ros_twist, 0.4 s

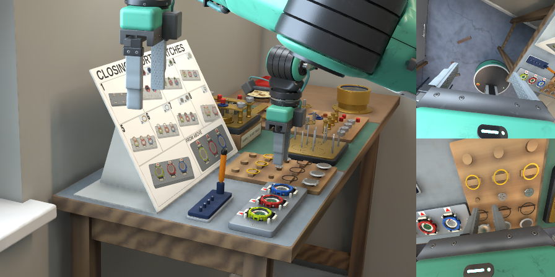R 466 -293 56, 0 1 -100, -21 -98 -1, 27. L 629 216 309, 0 0 -100, 0 -100 0, 110. Base. Camera 373 1141 545, 17 -94 -30, -98 -19 4

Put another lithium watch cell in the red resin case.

right_twist: {linear: {x: 0.014, y: -0.093, z: -0.038}, angular: {x: 0.00, y: 0.00, z: 0.00}}
right_gripper: {position: 0.027}
left_twist: {linear: {x: 0.000, y: -0.001, z: 0.000}, angular: {x: 0.00, y: 0.00, z: 0.00}}
left_gripper: {position: 0.110}
cmd_vel: {linear: {x: 0.000, y: 0.000}, angular: {z: 0.000}}
